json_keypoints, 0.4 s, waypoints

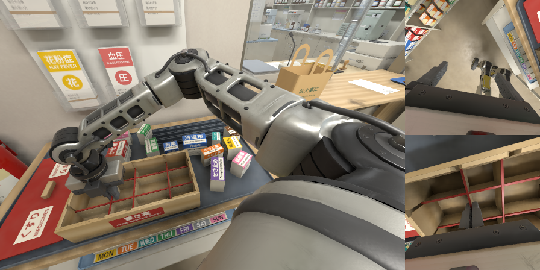R 437 -32 45, 0 -1 -100, -49 -87 1, 3. L 289 350 196, 0 0 -100, 17 -99 0, 110. Base. Head -46 41. Camera 99 -61 466, 53 -55 -65, -72 -69 0
{"right": {"points": [437.3, -31.4, 164.8, 442.9, -22.1, 44.7, 431.5, -42.3, 44.8]}, "left": {"points": [289.3, 349.4, 315.7, 300.3, 285.6, 195.5, 277.9, 413.7, 195.8]}, "base": [0.0, 0.0, 0.000], "head": [-0.804, 0.710]}

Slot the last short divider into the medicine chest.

{"right": {"points": [437.2, -31.3, 163.8, 445.8, -16.9, 43.7, 428.6, -47.5, 43.9]}, "left": {"points": [289.4, 349.1, 315.8, 300.4, 285.4, 195.6, 278.0, 413.4, 195.9]}}
